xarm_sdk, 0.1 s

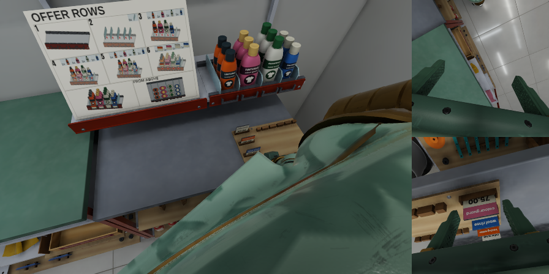R 176 -383 851, 47 -23 -85, 44 90 0, 70. L 324 379 1350, 1 1 -100, -43 90 0, 110. Base. Head -41 56. Camera 91 -46 1455, 42 -36 -83, -66 -75 0
right.set_servo_cartesian([175.9, -382.6, 851.3, -180.0, 31.9, 153.8])
right.set_gripper_position(541)
left.set_servo_cartesian([324.2, 379.1, 1349.9, 179.9, 0.5, -154.5])
left.set_gripper_position(850)
base.move(0.0, 0.0, 0.0)
head.move(-41.1, 56.5)

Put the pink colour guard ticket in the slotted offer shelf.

right.set_servo_cartesian([176.0, -382.6, 852.1, -180.5, 32.0, 153.5])
right.set_gripper_position(232)
